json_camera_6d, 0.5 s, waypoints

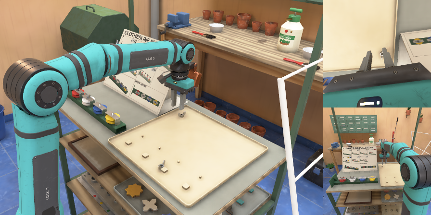R 65 -10 1207, -2 87 49, -75 -34 57, 30. Camera 667, 2 -87 -49
{"arm": {"position": [0.065, -0.010, 1.207], "rotation": [-0.661, 0.355, -0.661, -0.750, -0.339, 0.568], "gripper": 0.030}}

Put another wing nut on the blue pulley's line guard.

{"arm": {"position": [0.087, -0.012, 1.252], "rotation": [-0.726, 0.325, -0.607, -0.688, -0.366, 0.627], "gripper": 0.030}}
